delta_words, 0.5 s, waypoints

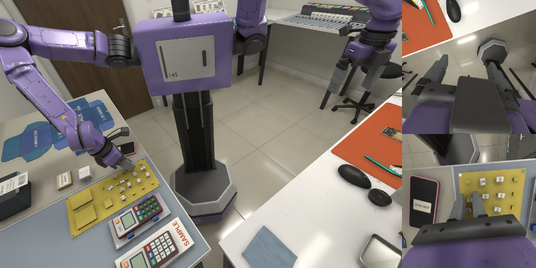R -306 528 432, 26 94 23, 67 0 -74, 20. L 425 302 507, 0 100 0, -99 0 -11, 94. Base. Camera 559, -5 67 74, 100 7 0

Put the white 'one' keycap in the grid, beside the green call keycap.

R down 11 L right 0 B500500500
